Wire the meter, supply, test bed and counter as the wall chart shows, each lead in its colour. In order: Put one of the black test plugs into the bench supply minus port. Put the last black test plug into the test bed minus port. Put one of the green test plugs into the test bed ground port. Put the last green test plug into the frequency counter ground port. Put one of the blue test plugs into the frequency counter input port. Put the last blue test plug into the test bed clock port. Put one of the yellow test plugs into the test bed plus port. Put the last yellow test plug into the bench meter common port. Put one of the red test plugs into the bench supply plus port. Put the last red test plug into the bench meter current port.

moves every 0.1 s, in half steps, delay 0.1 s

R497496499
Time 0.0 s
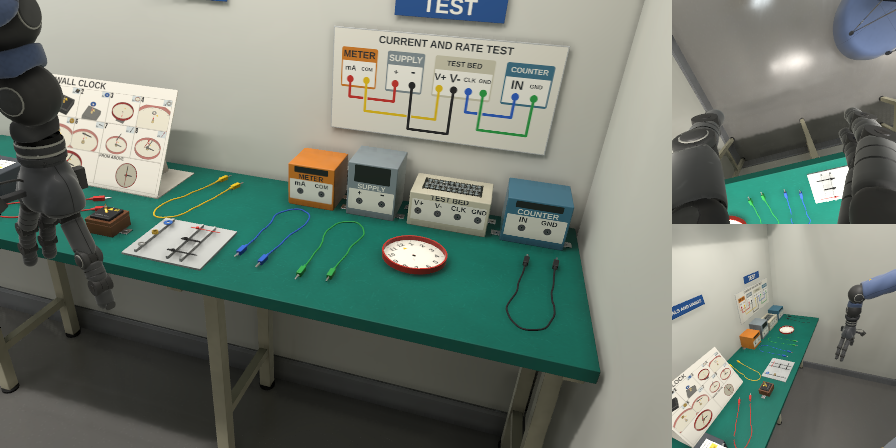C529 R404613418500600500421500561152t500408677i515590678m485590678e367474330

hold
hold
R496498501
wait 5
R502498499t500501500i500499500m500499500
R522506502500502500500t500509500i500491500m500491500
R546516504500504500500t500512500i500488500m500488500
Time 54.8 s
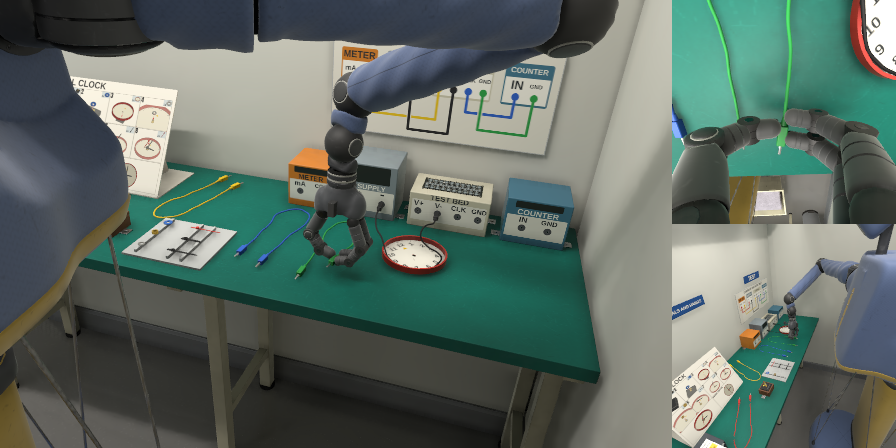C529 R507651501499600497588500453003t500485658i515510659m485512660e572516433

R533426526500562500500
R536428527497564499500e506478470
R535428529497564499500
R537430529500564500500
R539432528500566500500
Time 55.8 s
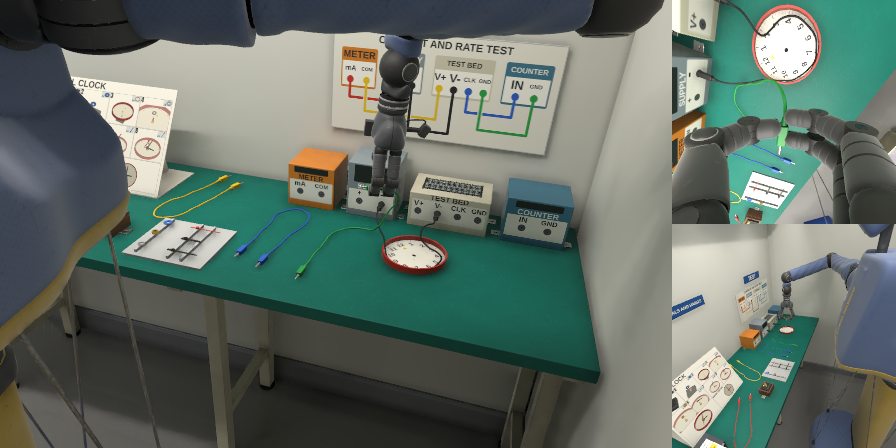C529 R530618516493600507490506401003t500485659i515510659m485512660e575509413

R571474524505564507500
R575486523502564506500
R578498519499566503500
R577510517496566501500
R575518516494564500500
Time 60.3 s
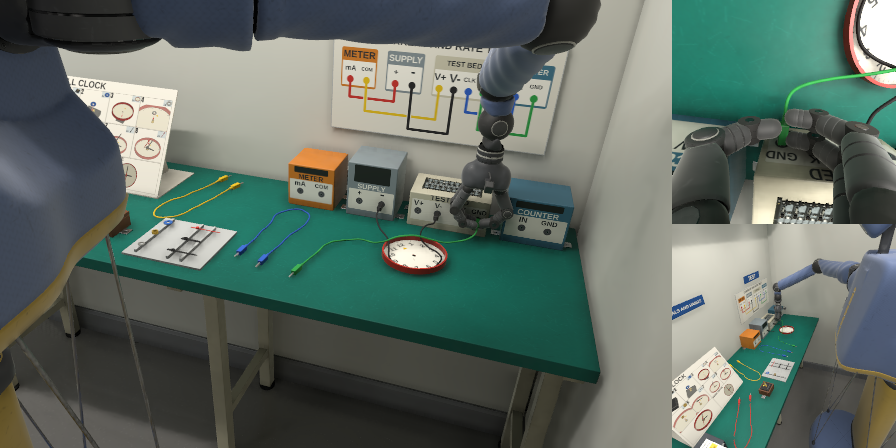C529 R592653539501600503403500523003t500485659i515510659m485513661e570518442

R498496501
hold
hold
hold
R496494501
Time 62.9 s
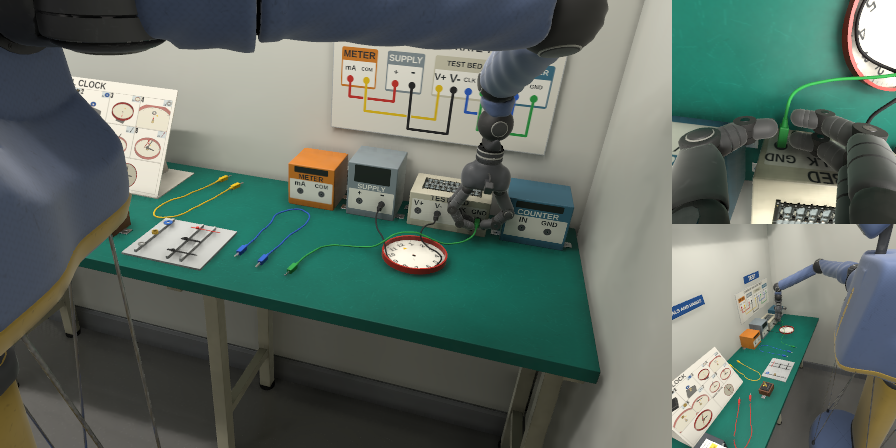C529 R591653538501600503403500523017t500479659i515519660m485519660e571518439

hold
Ri500499500m500499500
R497496499
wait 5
Rt500498500i500502500m500502500
R496482495t500497500i500504500m500504500
R494464490
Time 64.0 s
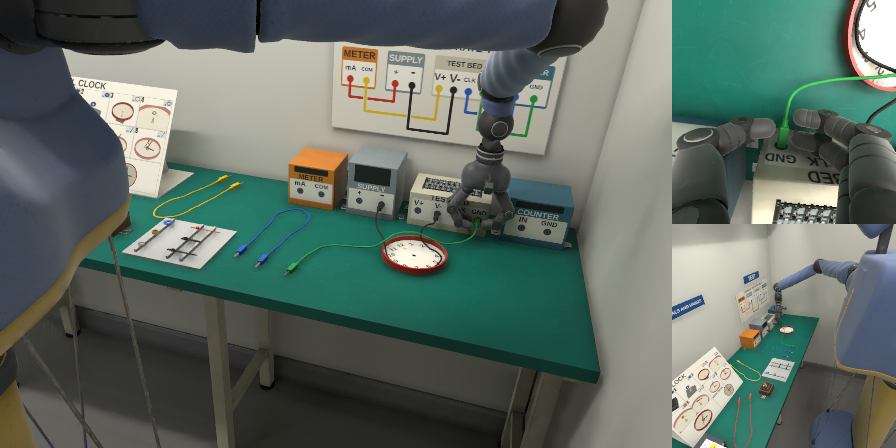C529 R591653538501600504403500523022t500477659i515521660m485521660e571518439

R486446469i500502500m500502500
R475438447500496500500
R456440440498480501500
R433452449498460501500
R420466464499446503500
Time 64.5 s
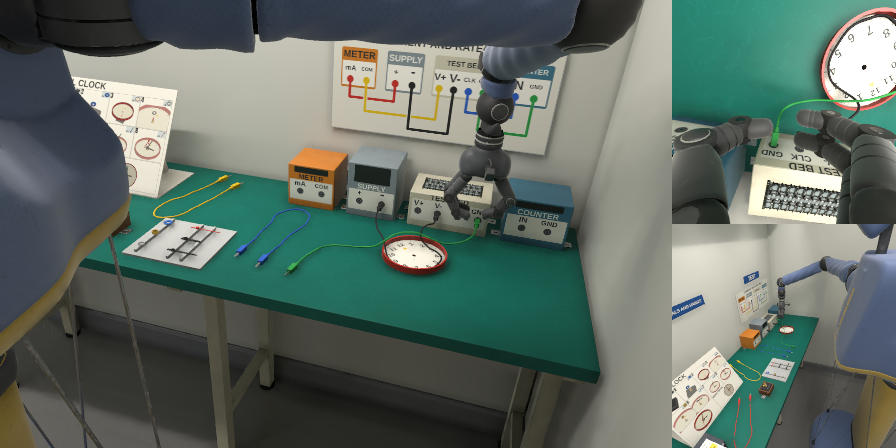C529 R585640528501600504401501514025t500475659i515523660m485523660e574514426

R417476474499438503500e502490478
R418482482499436503500e501492491
R416484483499436503500e500494496
R417486480499438503500e502498495
R417486480500438500500e499498498
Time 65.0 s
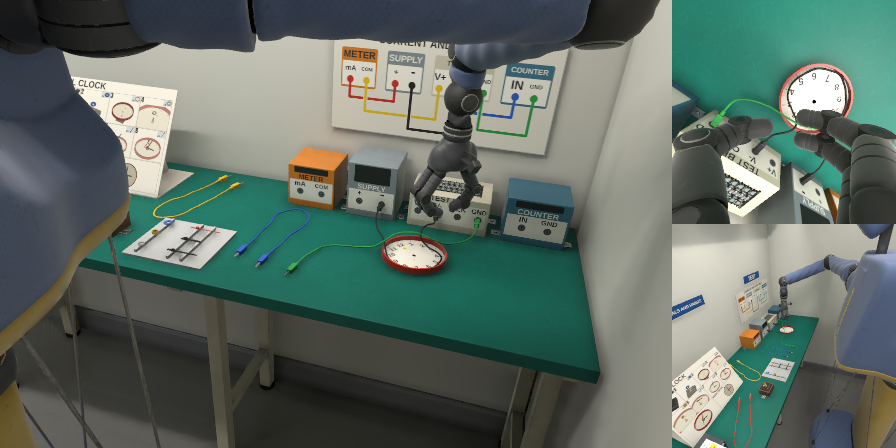C529 R564635522499600503409500459025t500475659i515523660m485523660e574512418

R417490480500438500500e498498505
R417492480499440503500
R418492482499440503500
R418494482499438503500
R416496483501438502500
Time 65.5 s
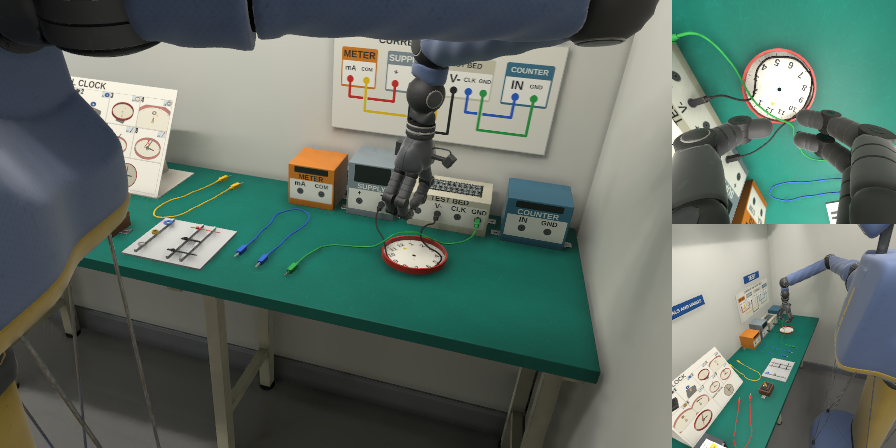C529 R543634517497600502444500417025t500475659i515523660m485523660e574511418

R416498481501438502500
R416498481499438503500e496494527
R417500480499438503500e495490532
R420502481501438502500
R417506480500438500500
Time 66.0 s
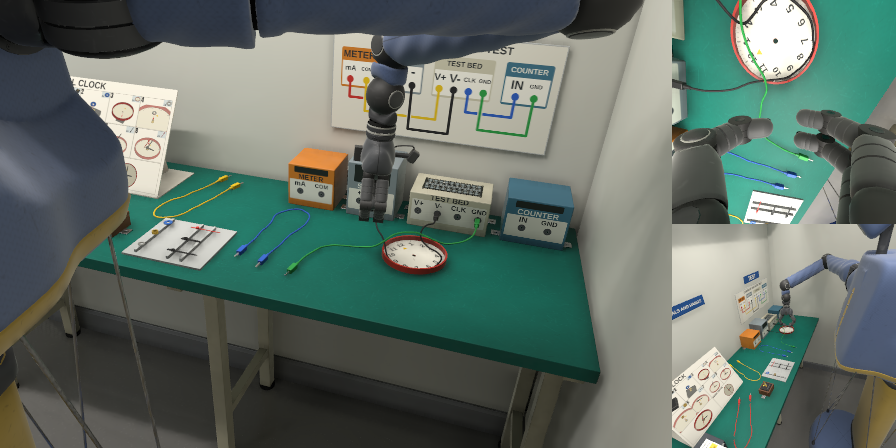C529 R520634513496600500504500400025t500475659i515523660m485523660e573510426

R419510480498440501500
R418514482499438503500
R421518483501440502500
R422520481501440502500e485506555
R426522479501440502500e485502555
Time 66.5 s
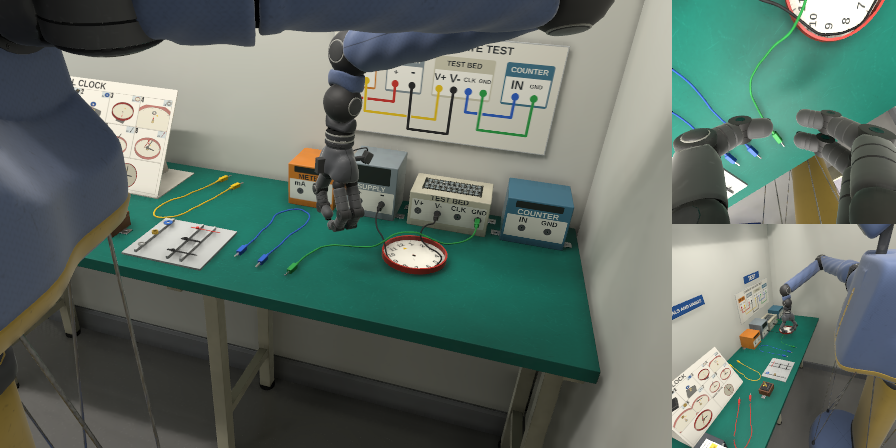C529 R499639508497600497557500418025t500475659i515523660m485523660e571511440

R432522483501444502500
R439522485500452500500
R447518486498458501500
R455514489501466502500
R467510491501474502500
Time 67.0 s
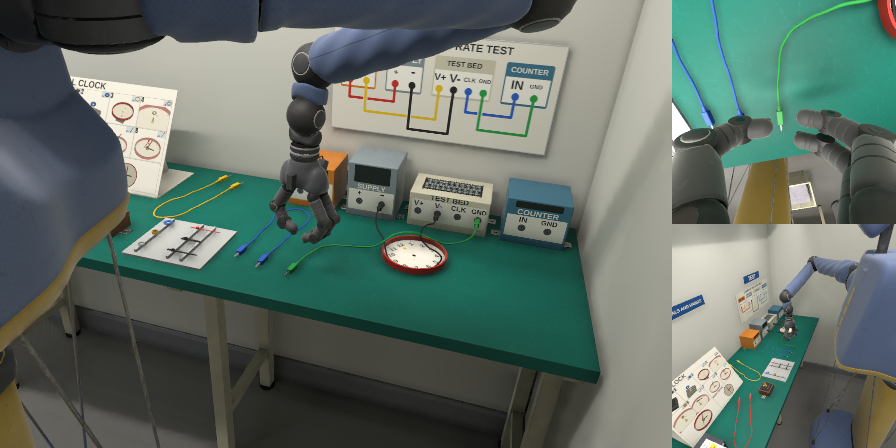C529 R485644505498600496585499447025t500475659i515523660m485523660e567512453

R478506493500484500500
hold
hold
hold
hold
R499512496500498500500t500501500i500499500m500499500
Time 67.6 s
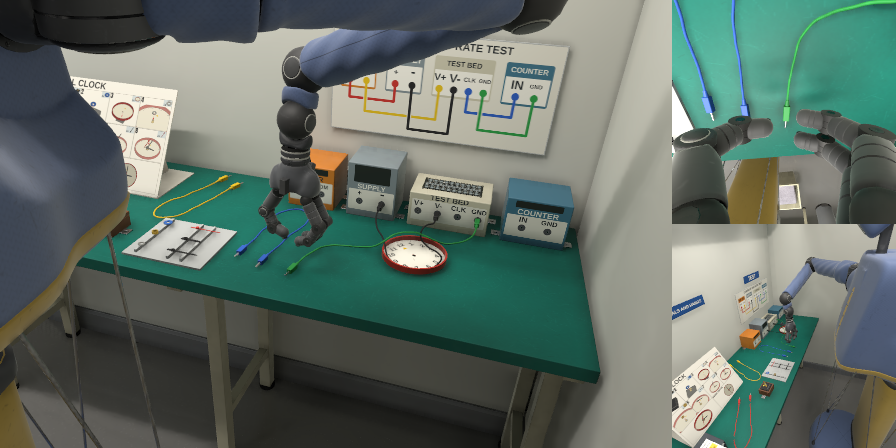C529 R482646504498600496589500455025t500475659i515523660m485523660e565514457

R500530496
R502546495500498500500e502522499
R502552495i500499500m500499500e502524499
R500550496503498501500e499524498
R500542496e499524496
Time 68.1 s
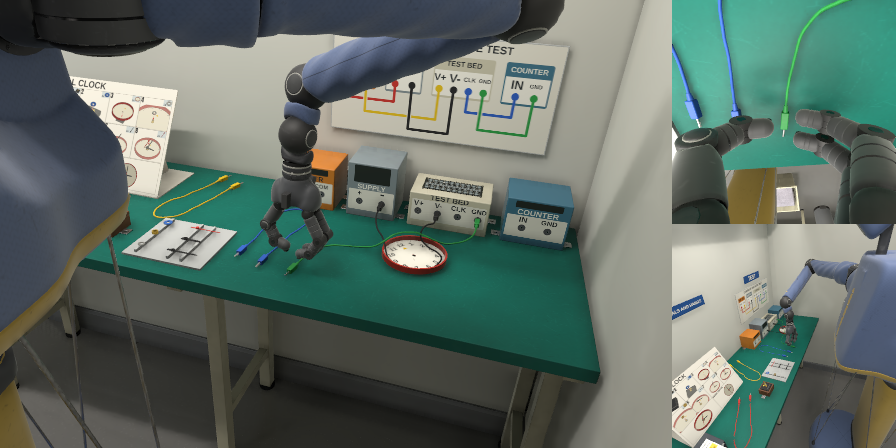C529 R482655504498600495590500456024t500476659i515522660m485523660e564518458

R499532496
R499520498500500500500
R497512499
hold
R497498499
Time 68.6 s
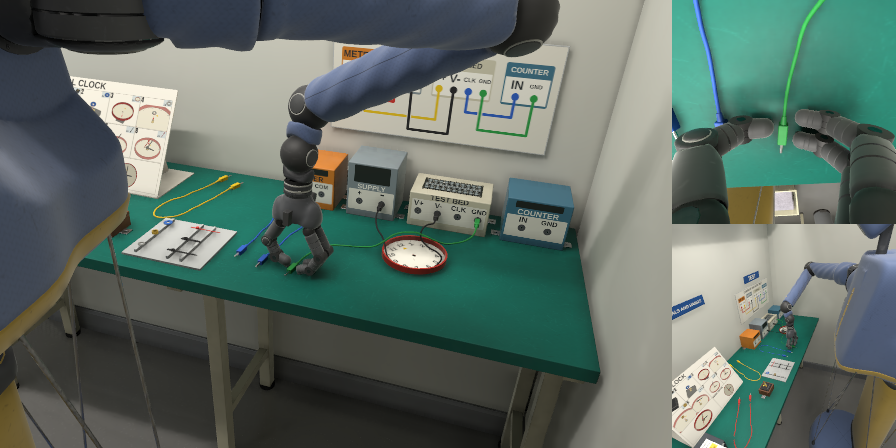C529 R483663503498600496590500457023t500476659i515522660m485522660e564522459

Rt500504500i500496500m500496500
Rt500505500i500495500m500495500
Rm500495500
Rt500504500i500496501m500495500
Rt500503500i500496501m500495500
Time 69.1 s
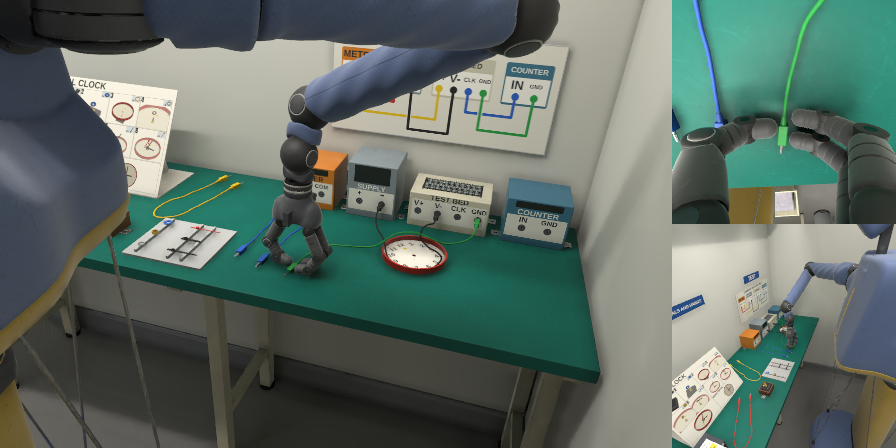C529 R483664503498600496590500457014t500481659i515518660m485517660e564522459

Rt500503499i500496500m500495500
Rt500504500i500495500m500495500
Rt500499500i500495500m500501500
Ri500495500m500501500
Rt500500499i500499500m500499499
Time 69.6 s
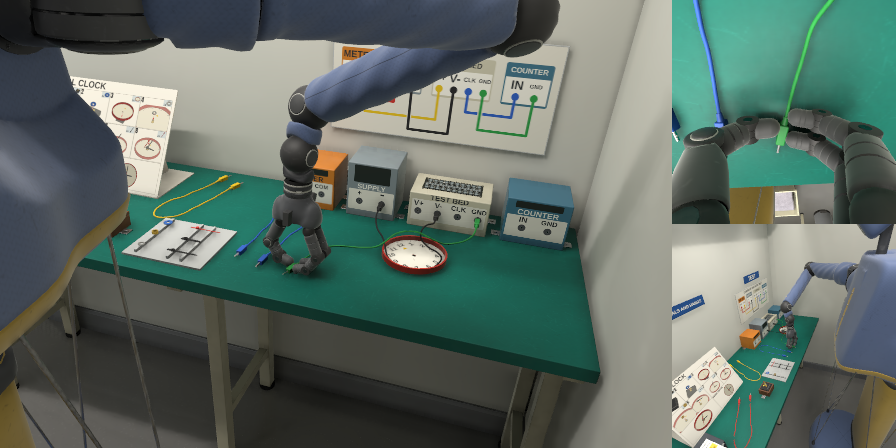C529 R483663503498600496590500457008t500482659i515512660m485514660e564522459

Rt500509496i500495497m500492497
Rt500517491i500490494m500486493
Rt500521486i500485490m500482489
Ri500484491m500482490
Rt500520487
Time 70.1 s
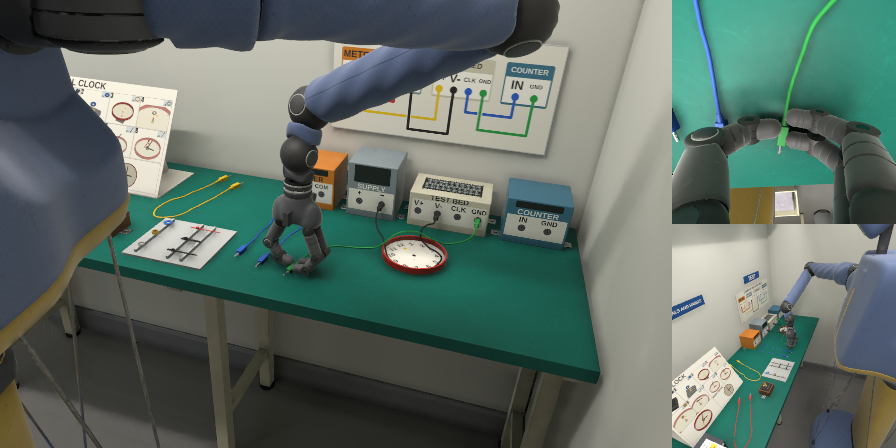C529 R483664503498600496590500457004t500485658i515511659m485513660e564522459

hold
hold
Rt500520486
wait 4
R500474500
R503450501500504500500
R517426504500516500500
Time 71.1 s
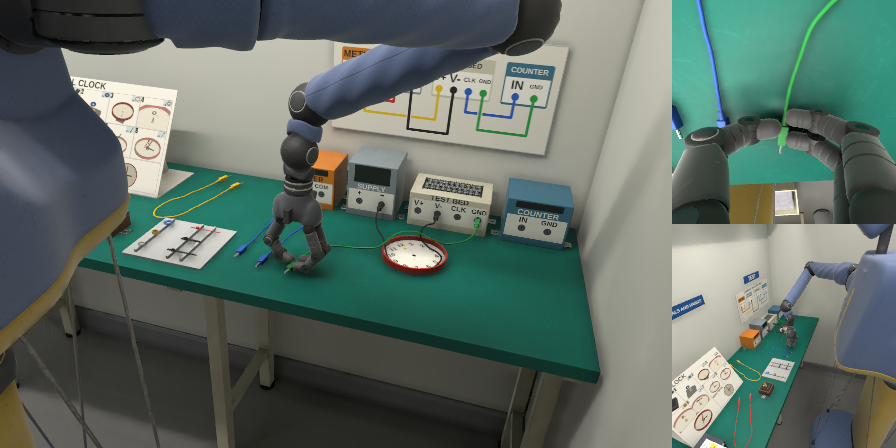C529 R483660504498600496590500457004t500485658i515511659m485513660e564522459

R534416506498528501500e525458441
R556402511498542501500
R568394515500550500500
R574392514500554500500
R578392513501556502500e523468397
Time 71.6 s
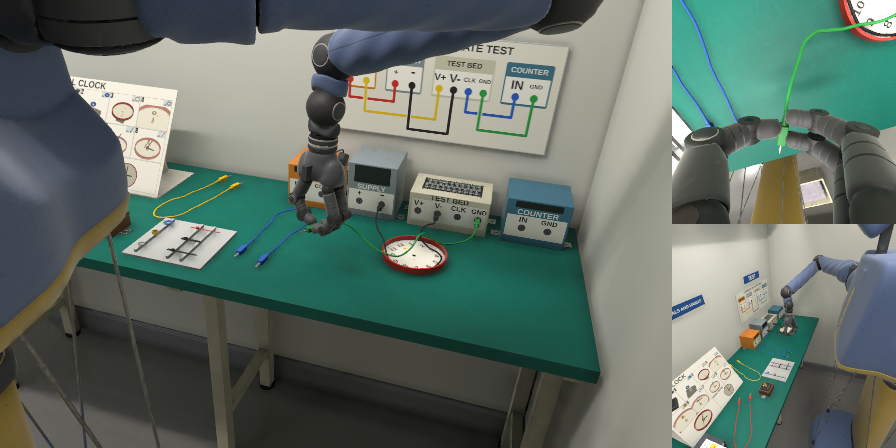C529 R496637506495600498571502430004t500485658i515511659m485513660e570511441

R582394512507556506500e522482374
R585396510512556510500e519498354
R591400504516556513500e510514346
R597408501517556515500
R606420496516556513500
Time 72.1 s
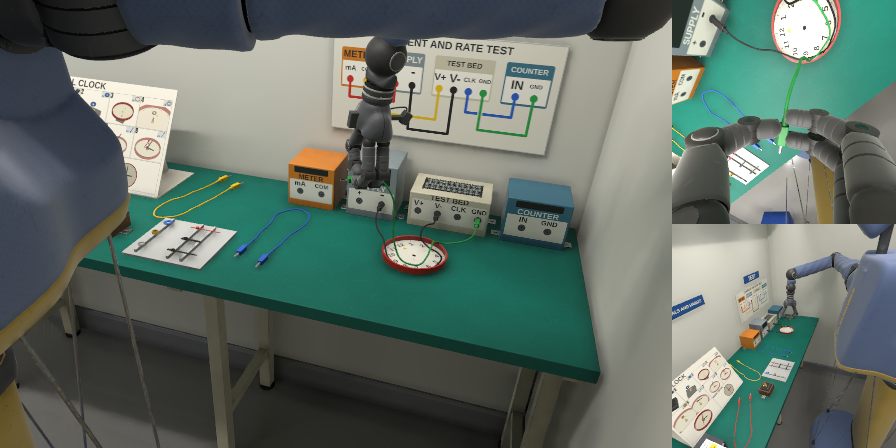C529 R521608509487598513522516404004t500485658i515511659m485513660e575509400

R614428490514556514500
R616442485509554514500
R621452481507554512500
R626464477506556510500e483532421
R624472472504554509500e483534434
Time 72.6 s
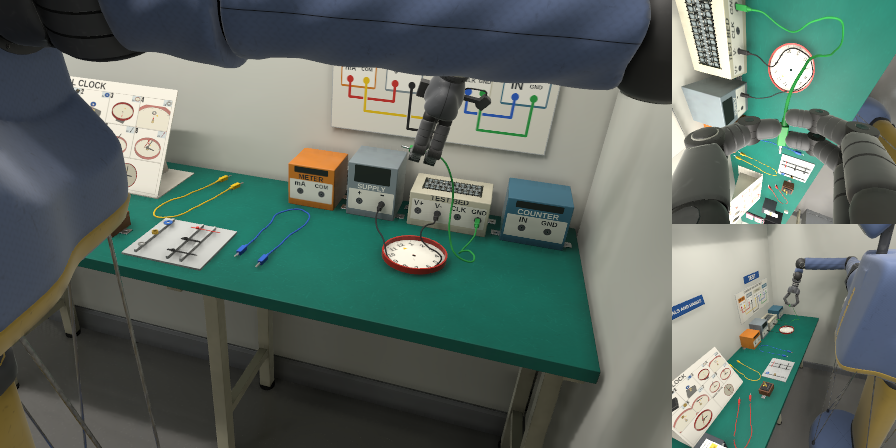C529 R550594505485595528476524406004t500485658i515511659m485513660e572516376

R627482468502554510500e484532448
R627490468499554509500
R625500469497556510500
R624512472495554508500
R624524476490554508500e504496511
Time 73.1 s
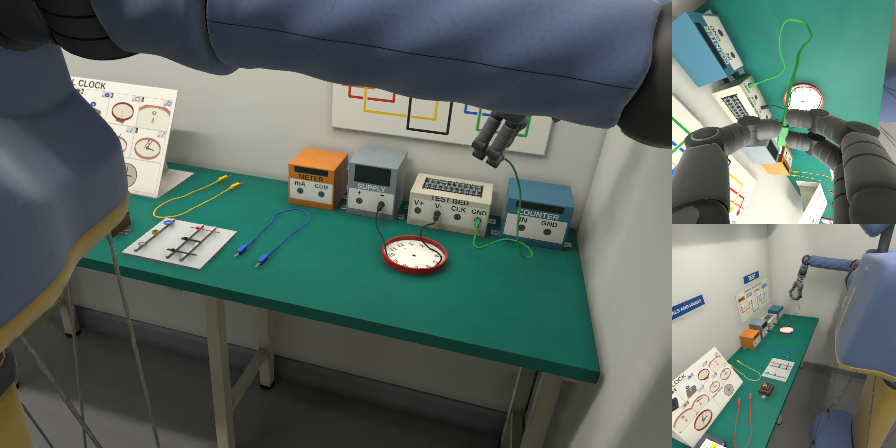C529 R584592498490593535431519430004t500485658i515511659m485513660e569522364

R618542483486556508500e510488532
R605566494481556505500e515480556
R588586505476556505500
R565608514471556503500
R544616520470556501500
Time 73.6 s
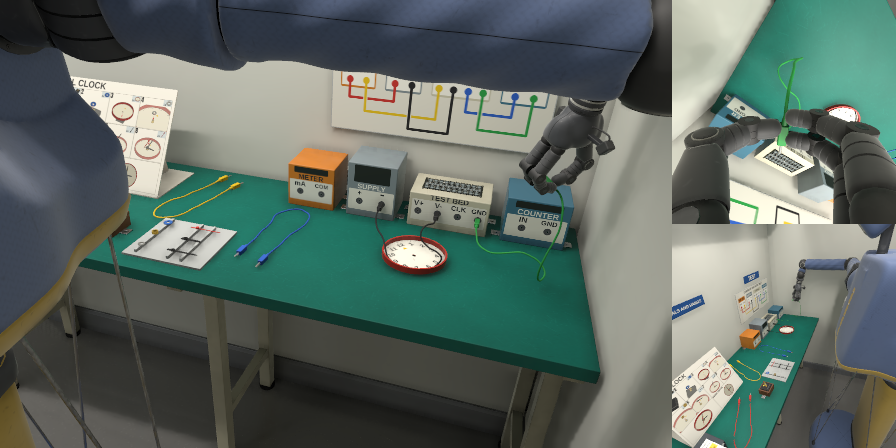C529 R612609495496597523405503470004t500485658i515511659m485513660e572518374

R529624525474556499500
R523624526482554498500
R520616529492546497500
R521602533499536496500e501508592
R523580536501522497500
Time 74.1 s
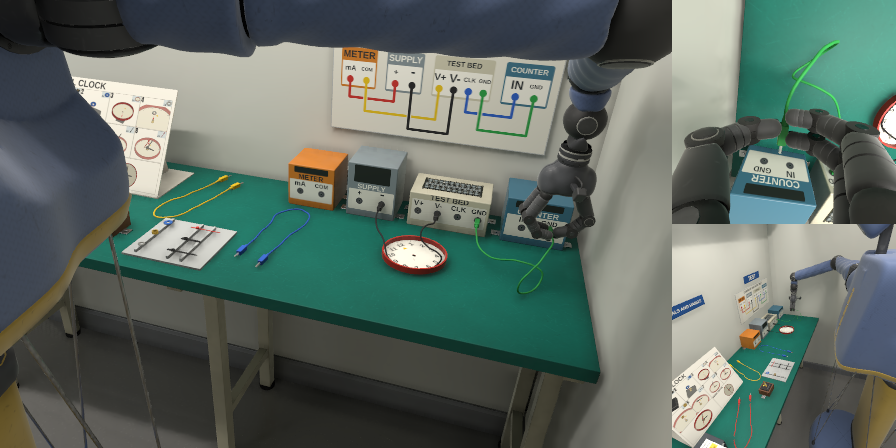C529 R620640502500600507401499516004t500485658i515511659m485513660e575514402

R522560541501512497500
R515546535
R510532526
R502516512
hold
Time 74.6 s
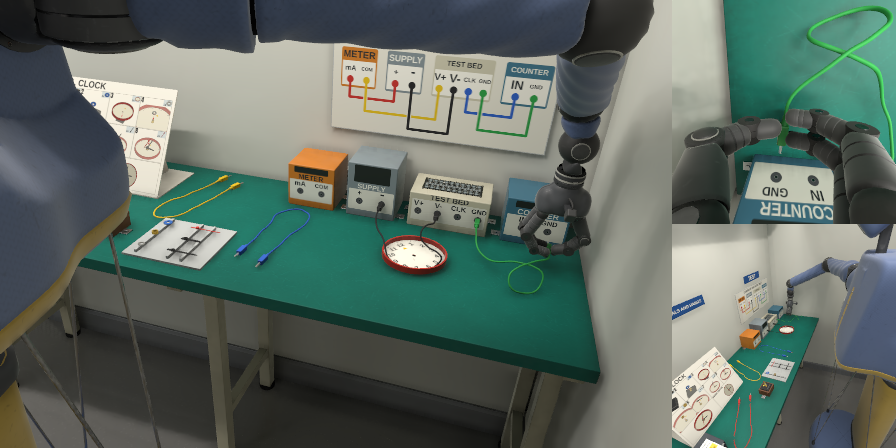C529 R626654511502600507403500524004t500485658i515511659m485513660e574517420

R496496500
hold
hold
hold
hold
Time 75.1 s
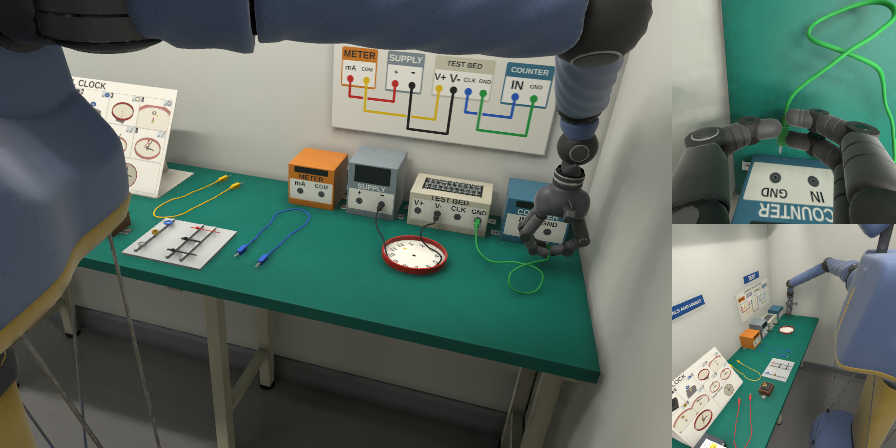C529 R626654511502600507403500523004t500485658i515511659m485513660e574517420

hold
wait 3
R497494497
hold
hold
hold
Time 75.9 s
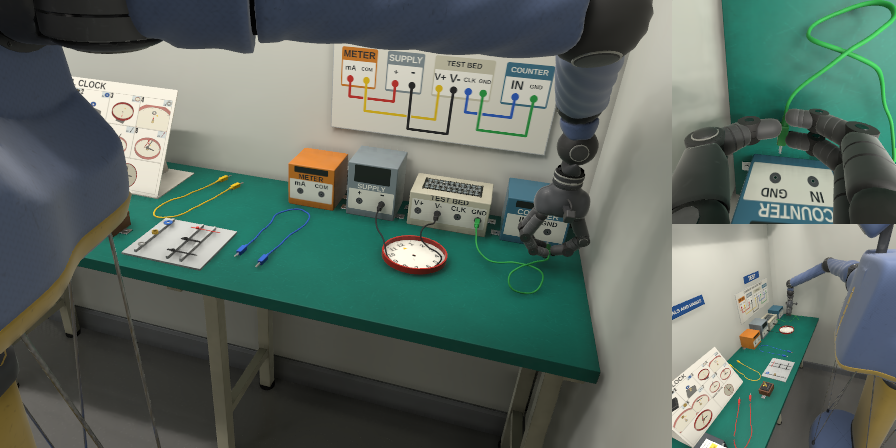C529 R625654511502600507403500523004t500485658i515511659m485513660e574517420

R505492518
R509490535
R510490543
R510494537e491502566
R508494531499502498500e491504559
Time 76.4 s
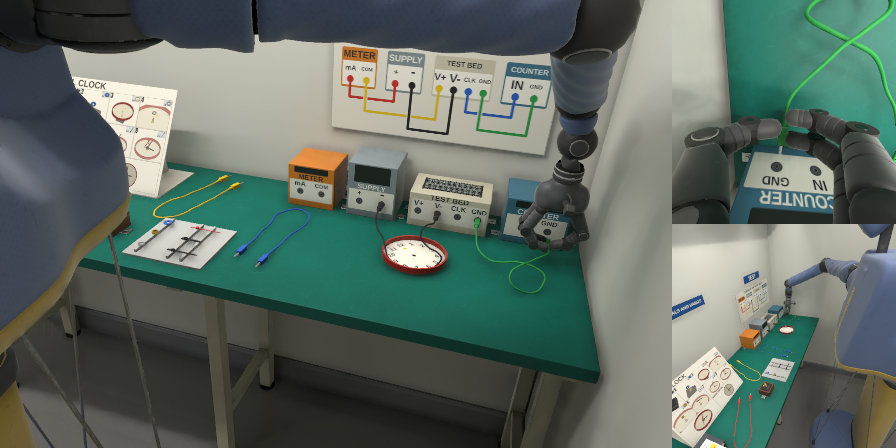C529 R627653517502600507403500523004t500485658i515510659m485513660e573517427

R506494526
R505496519
R505498519
R502498512
hold
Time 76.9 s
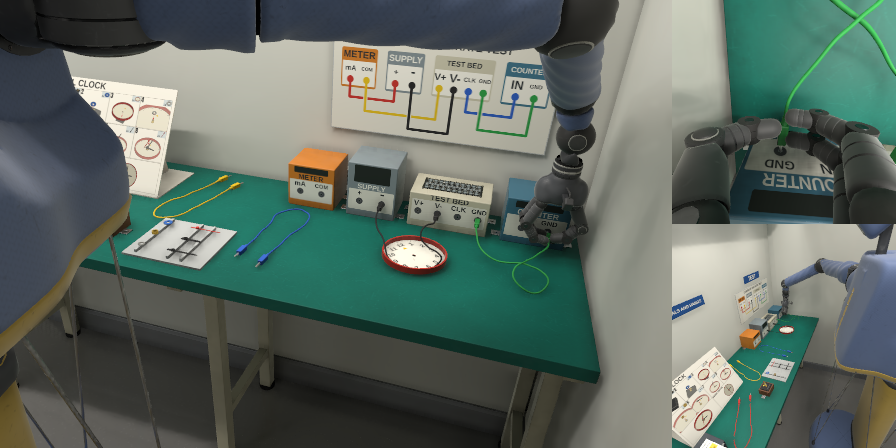C529 R630654524502600507403501524003t500485658i515510659m485513660e571518436

hold
hold
R501494508
R502494516
R504494522
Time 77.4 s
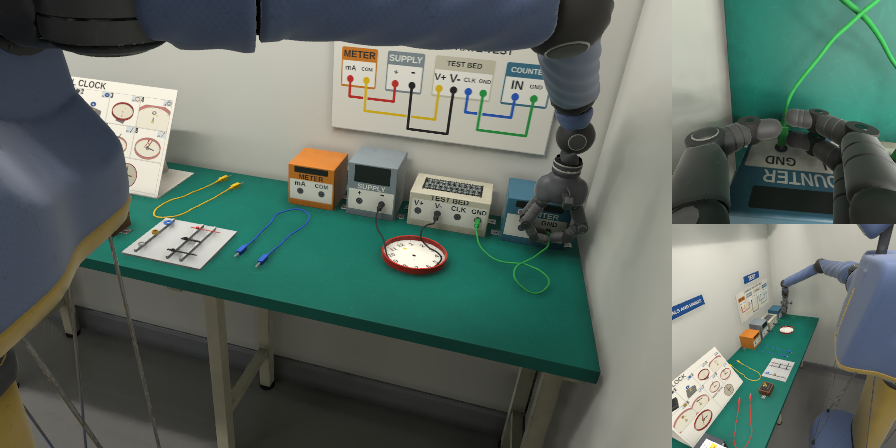C529 R630654525502600507403501524003t500485658i515510659m485513660e571518437

R506492526
R505494524
R506494526
R506494526
R504494522
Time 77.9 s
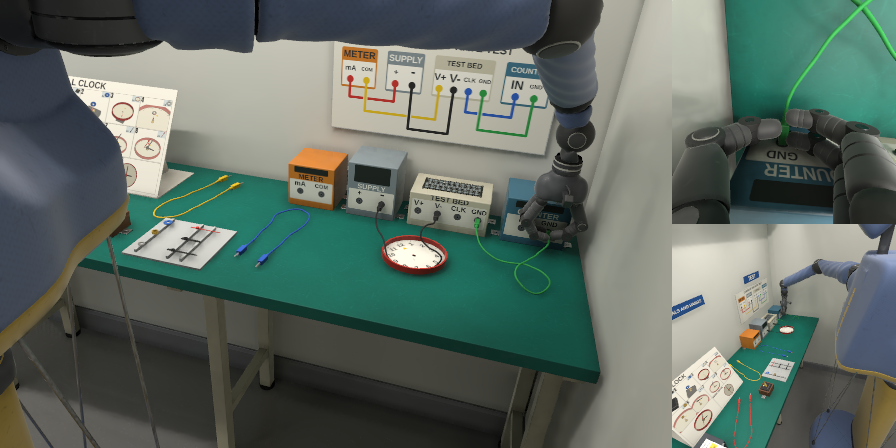C529 R631654527502600506403501524003t500486658i515511659m485513660e570519442

R502494510
R498494501
R497494499
hold
hold
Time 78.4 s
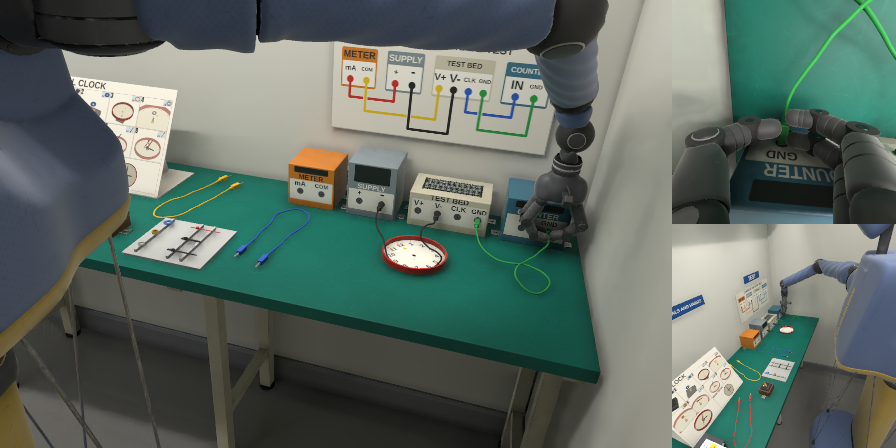C529 R631654527503600507403501524003t500486658i515511658m485513660e571518439

R494494500
R494494496
hold
hold
Rt500518488i500487493m500483491
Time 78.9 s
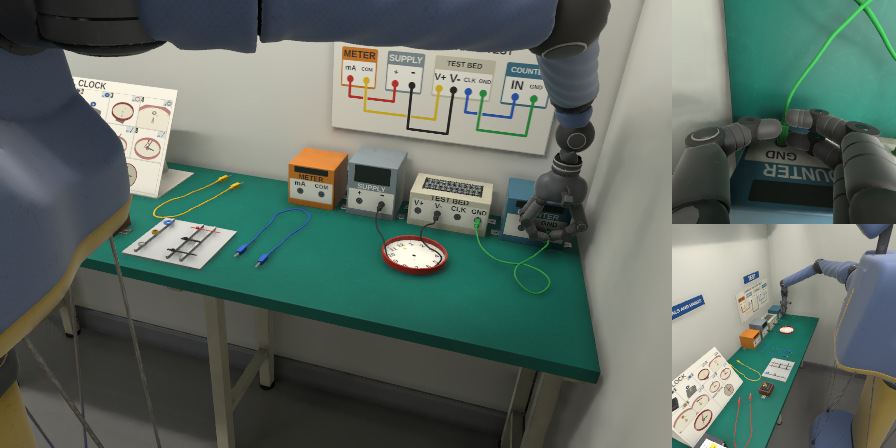C529 R631653527503600507403501524003t500486659i515511659m485513660e571518439

Rt500509494i500496497m500492495
Rt500497499i500506501m500503499
Rt500493500i500509501m500507499
Rt500492500i500510501m500508499
Ri500507501
Rt500498500i500502500m500502500
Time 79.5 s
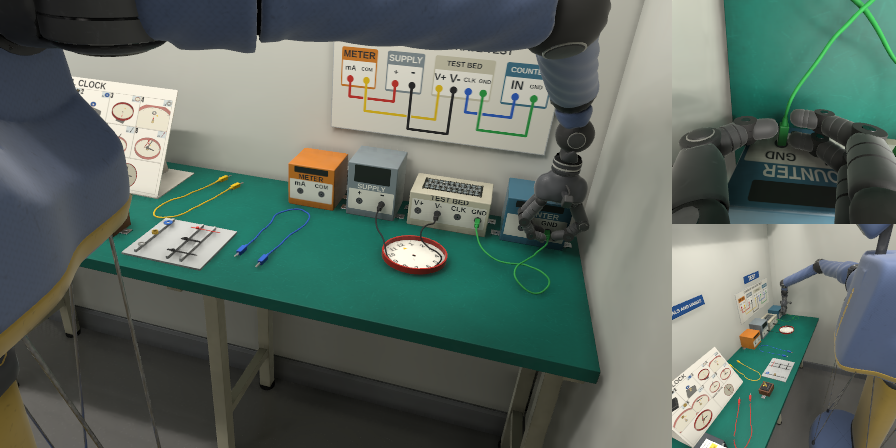C529 R631653526502600507403501524018t500479659i515519660m485519660e571518438

hold
Rt500501500i500499500
R497496497
hold
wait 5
R496486495t500497500i500504500m500503500
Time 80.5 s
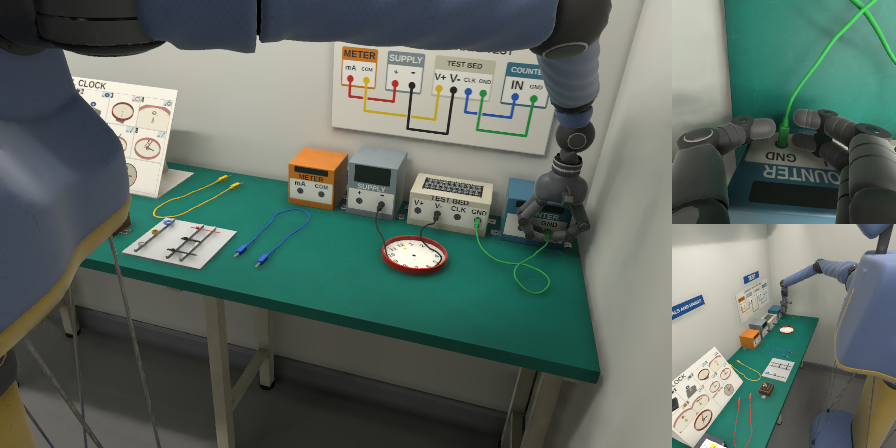C529 R631653526502600507403501524019t500478659i515520660m485520660e571518438

R494466490
R487446473t500497500
R474434450500496500500
R448440443500482500500
R413452456501462502500
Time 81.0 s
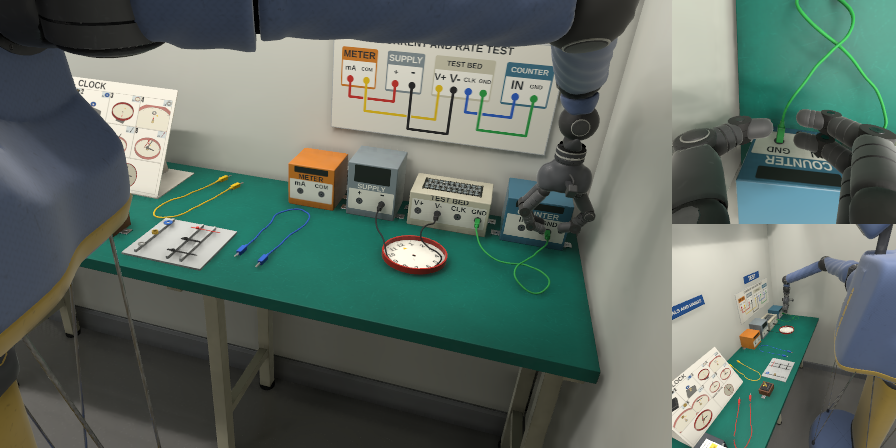C529 R625642518503600507402501519026t500475659i515524660m485523660e574513421

R387464475499446503500e504484445
R378474489496438501500
R375482499496436501500
R377488498499436503500
R376488496499434503500
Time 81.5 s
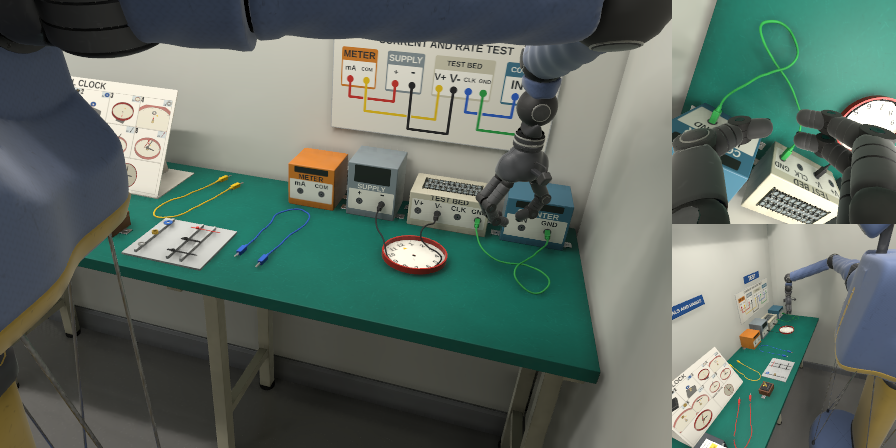C529 R598636515500600507404502472026t500475659i515524660m485523660e575511410

R376488494499434503500
R373488497499434503500e497492510
R375492497497436503500
R373492499499434503500
R376496496499436503500
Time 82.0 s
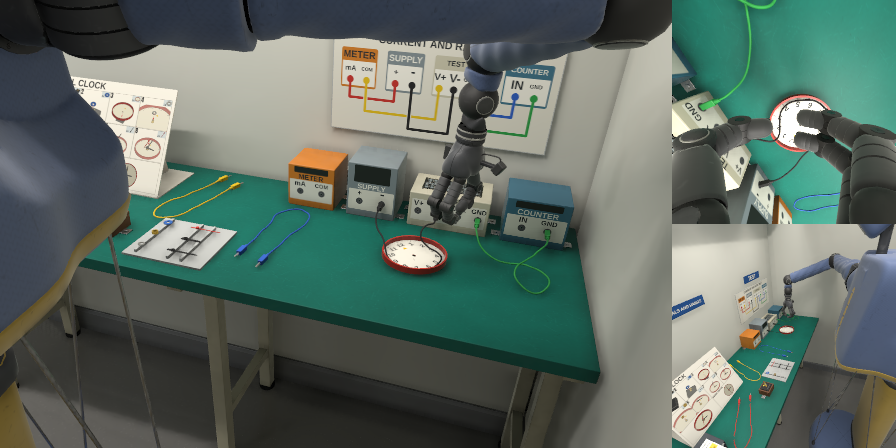C529 R566634514497600505436501423026t500475659i515524660m485523660e575510408

R375496497499436503500e498488535
R375498497498434501500
R375498499498436501500
R376502496499436503500
R378502495499436503500e491492561
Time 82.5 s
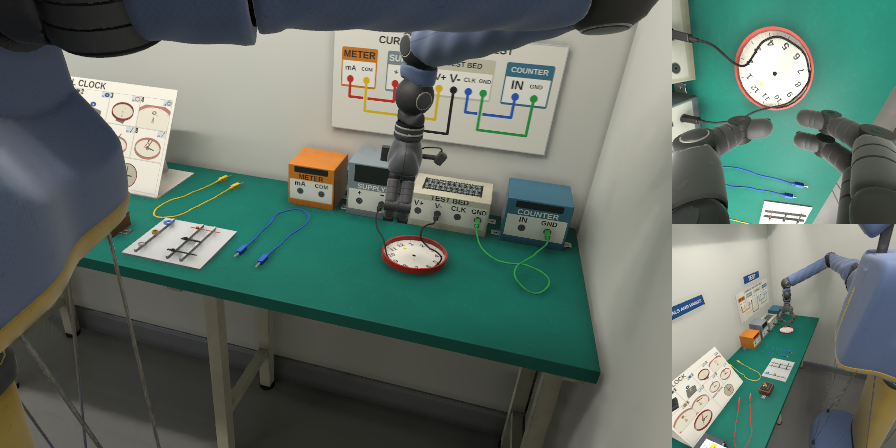C529 R534634513495600501490500401026t500475659i515524660m485523660e574507418

R376504496501436502500e489486571
R376506496500436500500e486488580
R376510496500436500500e479494591
R376520496498436501500e473498603
R379520497499438503500e468500602
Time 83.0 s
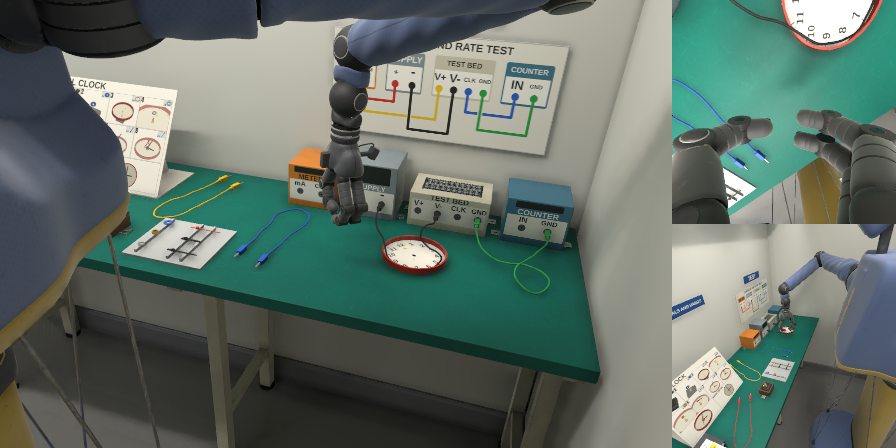C529 R503637513496600498547500412026t500475659i515524660m485523660e571504439

R385522495501438502500e465504599
R388522494501440502500e458510602
R402522495501448502500e462524585
R413518497501456502500e469542565
R429516495501462502500e474542551
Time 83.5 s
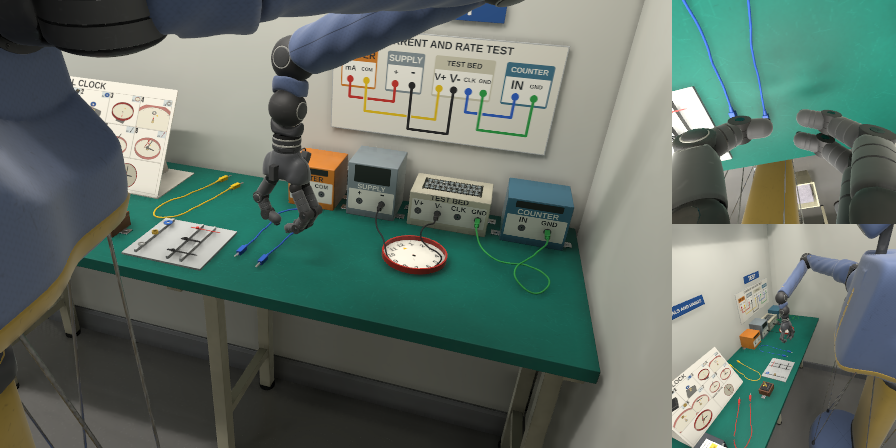C529 R474643512498600496585500448026t500475659i515524660m485523660e560506468

R445512496501470502500
R463508497500480500500
R482502498
hold
hold
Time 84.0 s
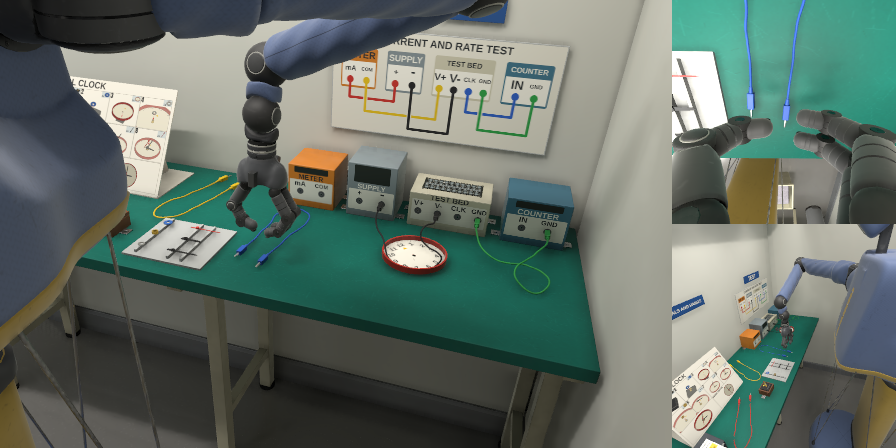C529 R464646512499600495594499465026t500475659i515524660m485523660e553511480

hold
hold
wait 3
R497498499
R497500499
hold
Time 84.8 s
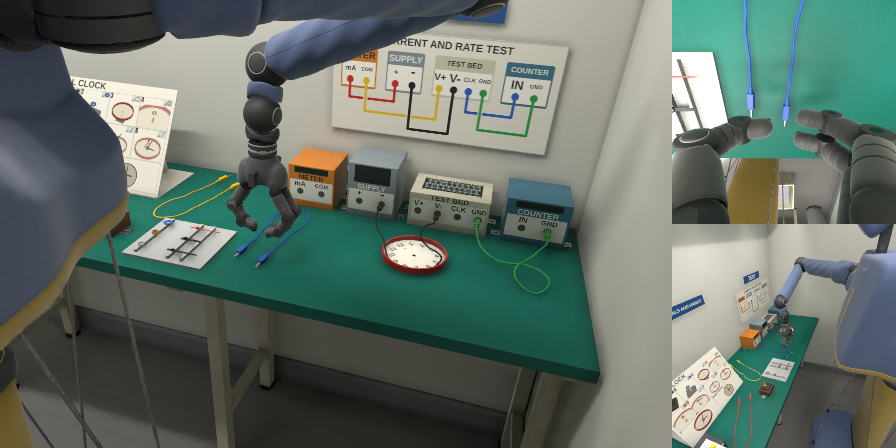C529 R464646512499600495594500465026t500475659i515524660m485523660e554511479

hold
hold
R499512498t500501500i500498500m500499500
R502530499502502499500
R504546499
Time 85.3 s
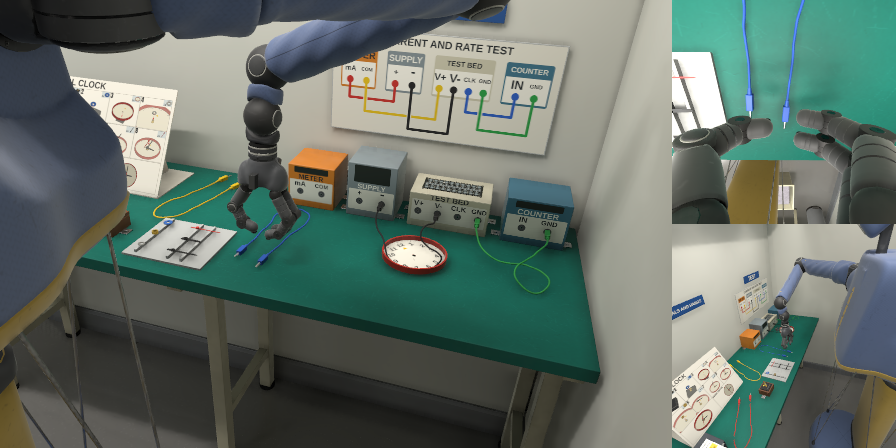C529 R465648512499600495594500465025t500475659i515523660m485523660e554512479

R506550498503502501500t500501500
R503548497500502500500e505528496
R500542496500502500500e500524500
R497532499e500522500
R497522499e501516497
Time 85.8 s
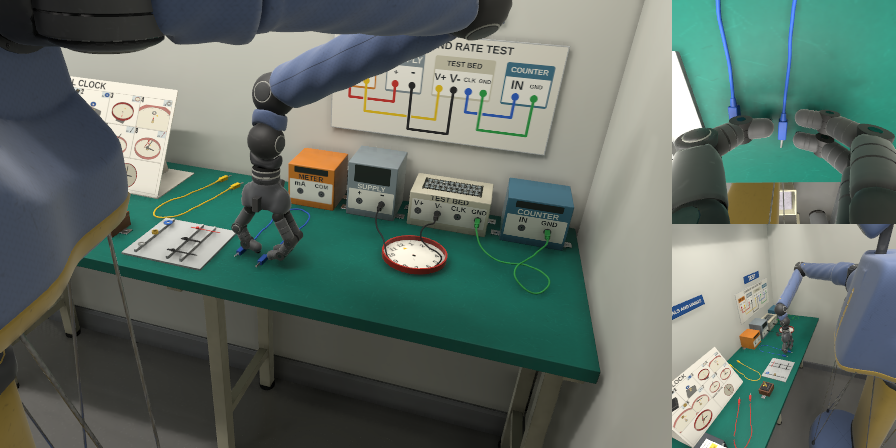C529 R466662512498600496593500463023t500476659i515522660m485522660e553521480

R497512499
hold
hold
Rt500504500i500497501m500496501
Ri500496501
Rt500504500m500495500
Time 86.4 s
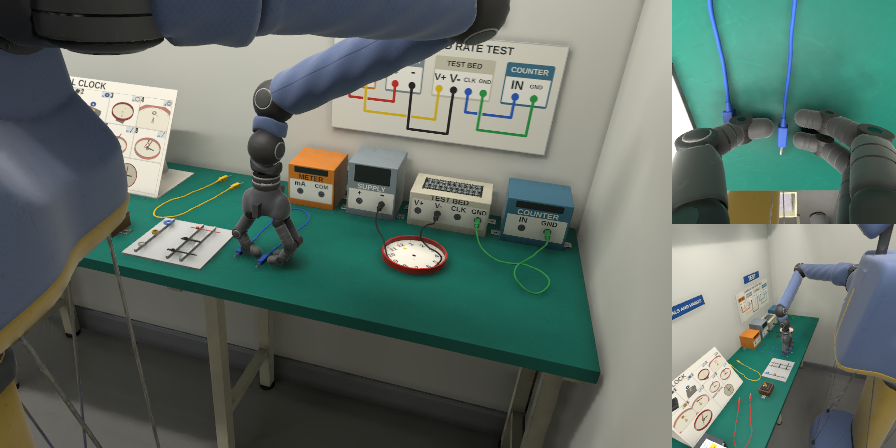C529 R466664512498600496593500463022t500477659i515522659m485522660e553522481

Rt500504500i500495500m500495500
Ri500495500m500495500
Rt500503500i500495500m500495500
Rt500503500i500495501m500495500
Rt500499500i500495501m500499500
